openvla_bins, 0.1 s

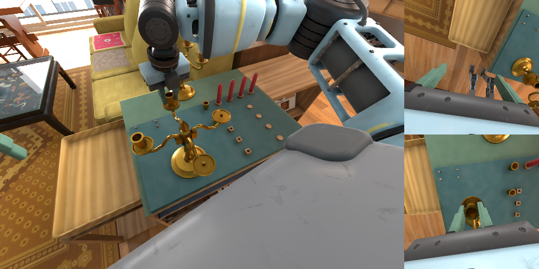R -100 -113 454, -10 45 88, 84 -44 32, 27. L -369 56 235, 0 59 81, 85 -43 31, 110. Base. Head -32 54. Camera 529, 0 -59 -81

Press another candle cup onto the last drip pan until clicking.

128 126 126 128 128 128 40 128 128 128 128 128 128 255 128 128 128 128 128
